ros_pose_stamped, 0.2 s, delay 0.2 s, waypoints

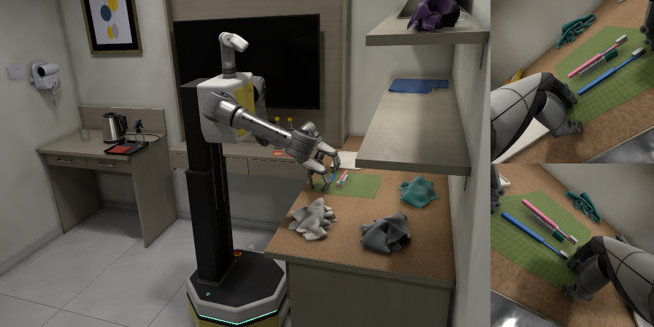R 446 54 16, 1 0 -100, 100 0 1, 36, tips 14 25 134, 25 76 135, 6 77 135, -11 77 131. L 446 273 16, 1 0 -100, -100 0 -1, 36, tips 14 -25 134, 25 -77 135, 6 -76 135, -12 -78 131. Base. Camera 884 -1787 887, -37 85 -36, 92 38 -7
right_pose: {position: {x: 0.4459, y: 0.0538, z: 0.0158}, orientation: {x: 0.707, y: 0.707, z: 0.002, w: 0.003}}
right_gripper: {position: 0.0355}
right_thumb: {thumb_x: 0.0144, thumb_y: 0.0250, thumb_z: 0.1338}
right_index: {index_x: 0.0249, index_y: 0.0764, index_z: 0.1347}
right_middle: {middle_x: 0.0063, middle_y: 0.0771, middle_z: 0.1351}
right_ring: {ring_x: -0.0112, ring_y: 0.0772, ring_z: 0.1314}
left_pose: {position: {x: 0.4457, y: 0.2731, z: 0.0163}, orientation: {x: -0.709, y: 0.706, z: -0.003, w: 0.001}}
left_gripper: {position: 0.0357}
left_thumb: {thumb_x: 0.0143, thumb_y: -0.0247, thumb_z: 0.1339}
left_index: {index_x: 0.0252, index_y: -0.0768, index_z: 0.1355}
left_middle: {middle_x: 0.0063, middle_y: -0.0765, middle_z: 0.1354}
left_ring: {ring_x: -0.0116, ring_y: -0.0777, ring_z: 0.1315}
base: {forward: 0.0000, left: 0.0000, turn_left: 0.000}

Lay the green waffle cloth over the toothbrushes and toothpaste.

right_pose: {position: {x: 0.4463, y: 0.0533, z: 0.0134}, orientation: {x: 0.710, y: 0.704, z: 0.002, w: 0.004}}
right_gripper: {position: 0.0256}
right_thumb: {thumb_x: 0.0144, thumb_y: 0.0331, thumb_z: 0.1328}
right_index: {index_x: 0.0249, index_y: 0.0746, index_z: 0.1347}
right_middle: {middle_x: 0.0063, middle_y: 0.0755, middle_z: 0.1351}
right_ring: {ring_x: -0.0112, ring_y: 0.0722, ring_z: 0.1314}
left_pose: {position: {x: 0.4457, y: 0.2735, z: 0.0144}, orientation: {x: -0.708, y: 0.706, z: -0.003, w: 0.001}}
left_gripper: {position: 0.0354}
left_thumb: {thumb_x: 0.0139, thumb_y: -0.0242, thumb_z: 0.1340}
left_index: {index_x: 0.0252, index_y: -0.0758, index_z: 0.1355}
left_middle: {middle_x: 0.0063, middle_y: -0.0760, middle_z: 0.1355}
left_ring: {ring_x: -0.0116, ring_y: -0.0777, ring_z: 0.1314}
base: {forward: 0.0000, left: -0.0001, turn_left: 0.001}
